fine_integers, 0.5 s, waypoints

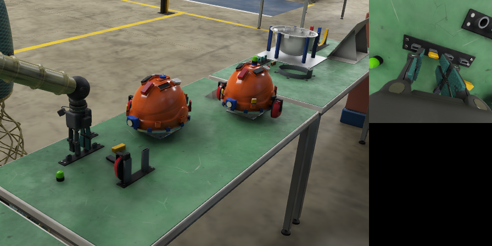R 584 -412 54, 0 -1 -100, 58 82 -1, 38. Base. Camera 950 -1878 875, 1 90 -43, 100 1 5
58446,-41181,5352,-9532,-29926,89,3795,0,0,0

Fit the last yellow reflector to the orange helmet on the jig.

58461,-41183,5359,-9407,-29968,85,0,5,1,3
